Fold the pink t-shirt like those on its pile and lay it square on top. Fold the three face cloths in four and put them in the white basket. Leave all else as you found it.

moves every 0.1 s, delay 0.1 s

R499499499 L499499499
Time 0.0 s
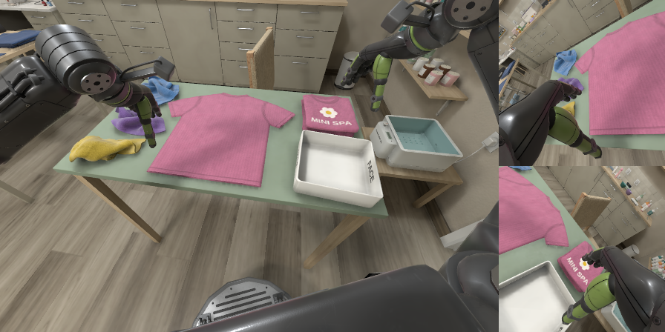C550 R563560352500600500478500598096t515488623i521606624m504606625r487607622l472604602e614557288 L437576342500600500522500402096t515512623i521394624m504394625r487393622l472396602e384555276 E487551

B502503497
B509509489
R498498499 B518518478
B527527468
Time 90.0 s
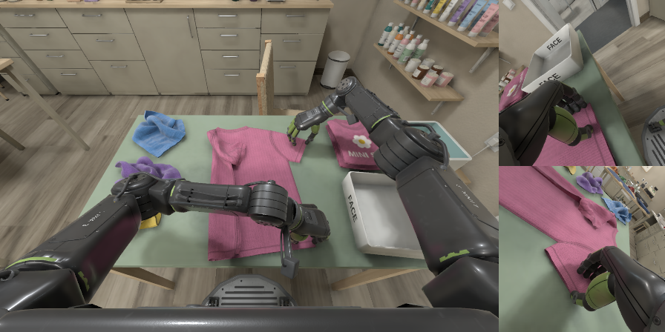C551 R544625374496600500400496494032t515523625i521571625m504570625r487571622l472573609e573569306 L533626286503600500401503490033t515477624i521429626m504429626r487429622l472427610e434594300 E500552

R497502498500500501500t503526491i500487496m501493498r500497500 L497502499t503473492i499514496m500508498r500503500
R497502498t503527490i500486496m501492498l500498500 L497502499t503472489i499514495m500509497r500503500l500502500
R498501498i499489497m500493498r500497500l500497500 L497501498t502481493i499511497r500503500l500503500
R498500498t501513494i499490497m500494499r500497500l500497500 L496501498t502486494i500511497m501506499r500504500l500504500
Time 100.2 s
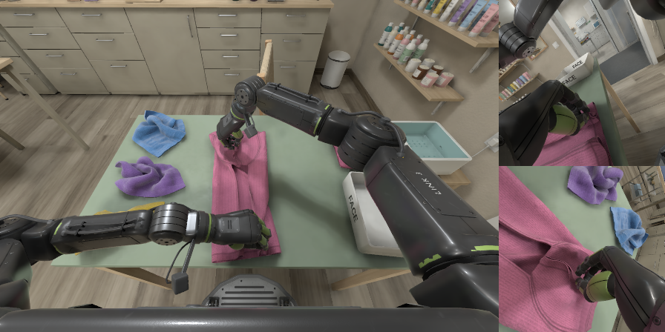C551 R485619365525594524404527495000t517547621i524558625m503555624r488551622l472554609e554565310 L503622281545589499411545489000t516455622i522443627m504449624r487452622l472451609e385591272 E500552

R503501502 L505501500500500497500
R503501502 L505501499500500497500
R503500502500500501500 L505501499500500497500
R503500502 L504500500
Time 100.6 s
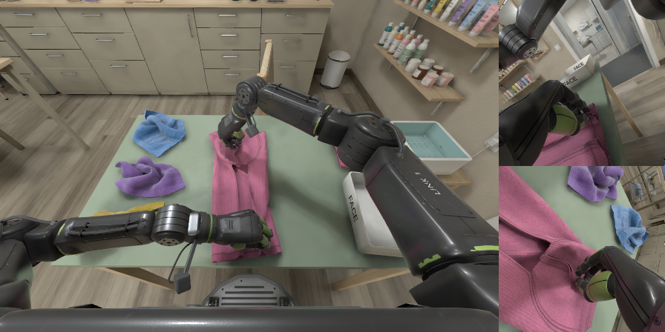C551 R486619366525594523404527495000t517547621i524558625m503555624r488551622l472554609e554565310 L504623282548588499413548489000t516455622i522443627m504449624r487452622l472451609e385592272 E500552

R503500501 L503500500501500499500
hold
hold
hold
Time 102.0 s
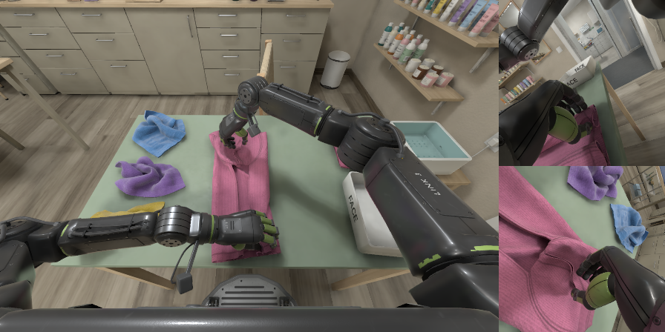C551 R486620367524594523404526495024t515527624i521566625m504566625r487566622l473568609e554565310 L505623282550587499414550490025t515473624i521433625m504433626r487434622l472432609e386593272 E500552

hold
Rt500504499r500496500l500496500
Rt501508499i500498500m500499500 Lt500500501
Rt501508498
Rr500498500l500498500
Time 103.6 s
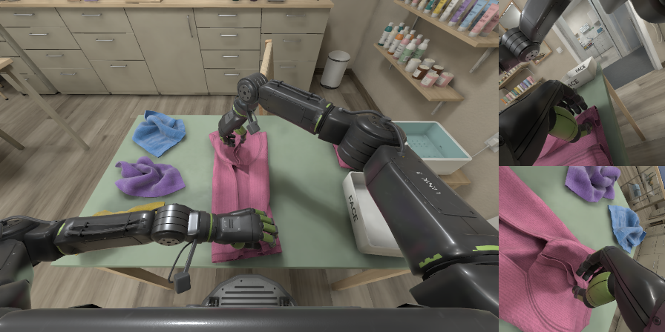C551 R486617367524594523404526495017t515532624i521565625m504564625r488560622l472562609e554564310 L505620282550587500414550490023t515472624i521434625m504434625r487433622l472431609e385592272 E500552

R499482495 L492483501i500499500m500499500
R500481494500501501500t500499500r500501500l500501500 L489483503500500501500t500500501
R502482493499502502500t500496501i500502501m500502501r500505500l500505500 L488483503499500502500t500502501i500497501m500497500r500498500l501498500
R509481492498505505500t500494501i500503501m500504501r500509500l500509500 L484483505499498505500
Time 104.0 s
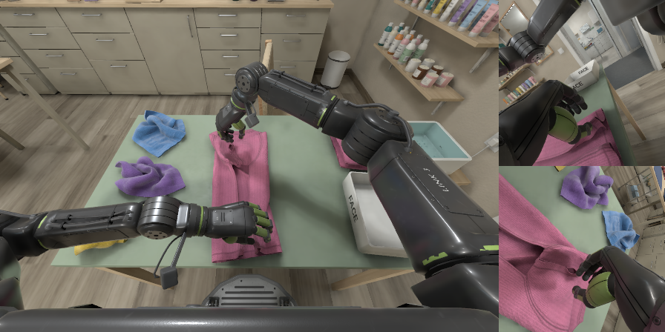C551 R485609364524594523403525496018t515531624i521565625m504564625r488560622l472562609e555561311 L500613283549587499413549489025t515473624i521434625m504434625r487433622l472431609e382586273 E500552

R517481490497509507500t500494500i500503500m500504500r500508500l500508500 L480482507499497509500t500503500i500497500m500497500r500496500l500496500
R526481488497510509500t500494500i500504500m500505500r500507500l500507500e540498494 L475482510498497511500t500503500i500498500m500497500
R532482486497510509500t500498500i500502500m500502500r500503500l500502500e544499491 L471482512498496511500m500498500
R538482484497510509500t500496500i500504500m500504500r500504500l500504500e548502486 L467483514499496511500t500503500i500497500m500497500r500497500l500497500
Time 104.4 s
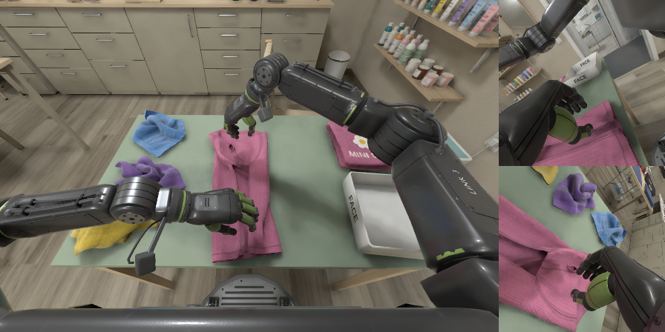C551 R493602360516597517401515507029t515525624i521569625m504569626r487570622l472572609e567560309 L490606287538593499408537485031t515476625i521430626m504430625r487430622l472428609e376575272 E500552

R540484482496510509500e550502481 L465484516499497510500
R541487481496510509500t500495500i500505500m500505500r500505500l500505500e549503477 L466486517499496510500t500504500i500496500m500496500r500496500l500496500
R540489480496510509500i500503500m500503500r500503500 L468487517498496511500i500498500m500498500r500498500l500498500
R537491480497510506500t500497500i500503500m500503500r500503500l500503500 L470488516498495510500t500503500i500497500m500498500r500498500l500498500
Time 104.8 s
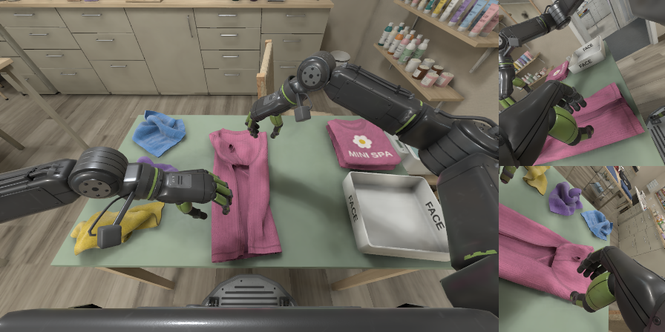C551 R510595352504599511402502522037t515521624i521573625m504573626r487574622l472576609e589561301 L474600295523597500405522478038t515479625i521427626m504426625r487426622l472424609e370563266 E500552

R534494479497510503500 L472489516499493508500
R532495478496509501500 L473490516499492507500l500499500
R532495476496508501500 L474491516499492506500
R532496474497509501500 L475492517500492506500
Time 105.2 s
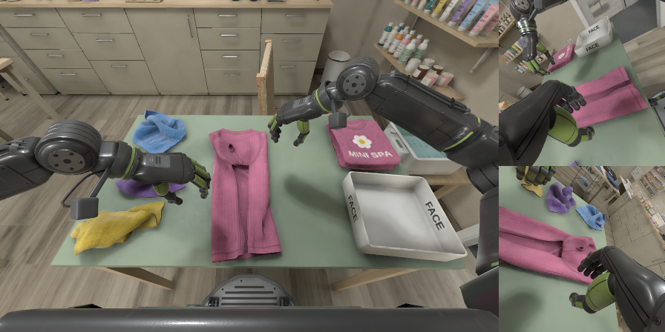C551 R524593342500600506407498536041t515519624i521575625m504576626r487576622l472578609e604561290 L461595302512599499406511468042t514481625i521425626m504425626r487425622l472423609e367558261 E500552

R532497472497509500500 L477492517500491506500
R529497474497508500500 L479493516499492506500
R525497477497506500500 L482495514500493505500
R519498481497505500500 L486496511500495504500
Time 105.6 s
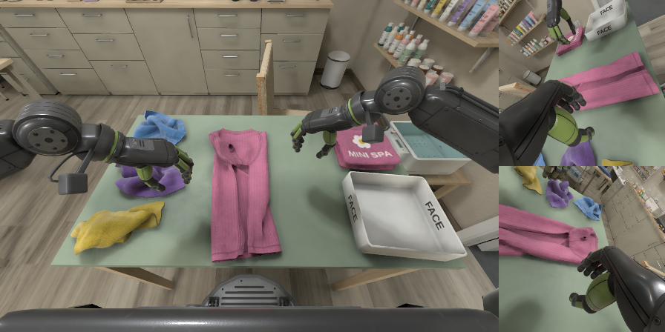C551 R537592331500600502412499548041t515519624i521575625m504576626r487576622l472578609e616560276 L451593310503600499410503457042t514481625i521425626m504425626r487425622l472423609e366556259 E500552

R514499486498504500500 L490497508500496503500
R508499492 L495498504
hold
hold
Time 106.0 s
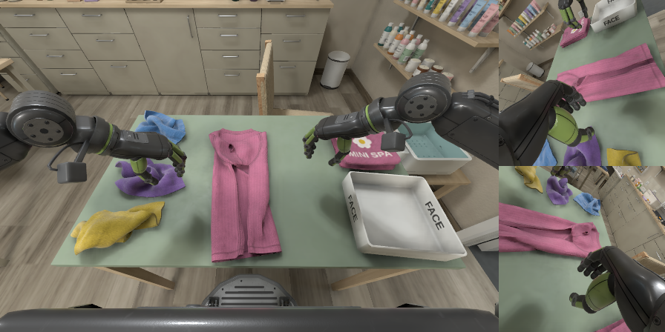C551 R542592326500600500414500551041t515519624i521575625m504576626r487576622l472578609e621559268 L447592313500600500412500452042t514481625i521425626m504425626r487425622l472423609e365555259 E500552

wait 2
L500499499
hold
R499499500
hold
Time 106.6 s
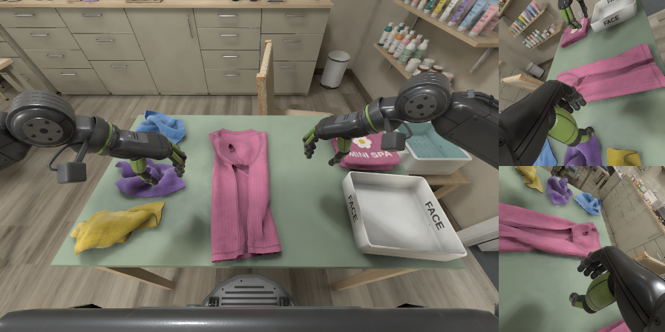C551 R542592326500600500414500551041t515519624i521575625m504576626r487576622l472578609e621559268 L447592313500600500412500452042t514481625i521425626m504425626r487425622l472423609e365555259 E500552

R500499499
hold
B497500500
B487500500
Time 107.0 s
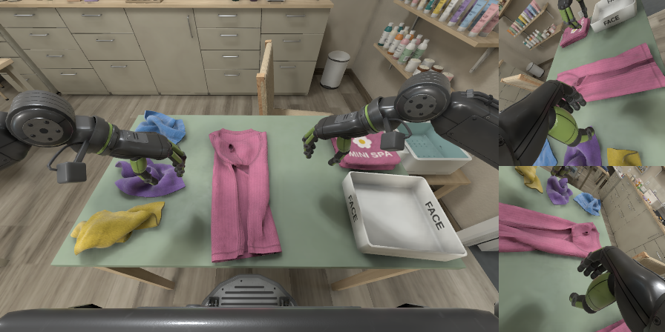C551 R542592326500600500414500551041t515519624i521575625m504576626r487576622l472578609e621559268 L447592313500600500412500452042t514481625i521425626m504425626r487425622l472423609e366555259 E500552

B472500500
B458500500
B450500500
B448500500
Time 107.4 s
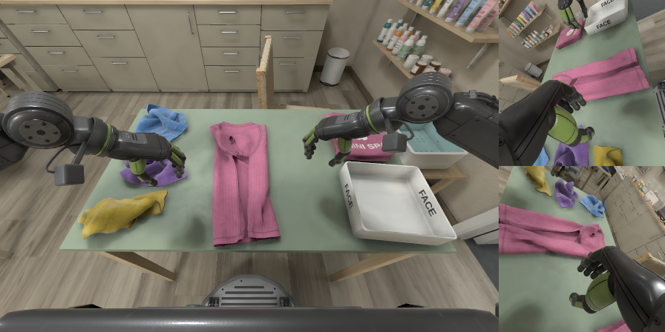C552 R542592325500600500414500551041t515519624i521575625m504576626r487576622l472578609e621558269 L447592312500600499412500452042t514481625i521425626m504425626r487425622l472423609e365555259 E500552

B454500500
B466500500
B482500500
hold
